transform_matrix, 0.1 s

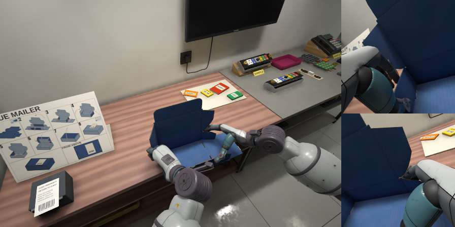R 620 -73 62, 14 80 -58, 97 -21 -6, 119, tips 22 -27 144, 30 141 147, 6 140 150. L 637 158 64, 42 11 -90, -86 -28 -43, 40, tips 31 -30 153, 28 -92 155, 5 -87 155. Base. Camera 276 251 697, 67 -28 -69, -42 -91 -4
right matrix: 0.177 0.974 0.138 0.620 0.559 -0.215 0.801 -0.073 0.810 -0.065 -0.583 0.062; gripper: 0.119; thumb: 0.022 -0.027 0.144; index: 0.030 0.141 0.147; middle: 0.006 0.140 0.150
left matrix: 0.295 -0.859 0.418 0.637 -0.955 -0.276 0.107 0.158 0.023 -0.431 -0.902 0.064; gripper: 0.040; thumb: 0.031 -0.030 0.153; index: 0.028 -0.092 0.155; middle: 0.005 -0.087 0.155
base: 0.000 0.000 0.000

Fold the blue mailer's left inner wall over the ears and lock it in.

right matrix: 0.171 0.976 0.134 0.620 0.560 -0.208 0.802 -0.073 0.810 -0.062 -0.583 0.062; thumb: 0.021 -0.026 0.144; index: 0.030 0.138 0.148; middle: 0.007 0.137 0.150
left matrix: 0.401 -0.809 0.429 0.639 -0.916 -0.351 0.194 0.159 -0.006 -0.471 -0.882 0.065; gripper: 0.039; thumb: 0.021 -0.029 0.153; index: 0.029 -0.088 0.155; middle: 0.006 -0.087 0.155
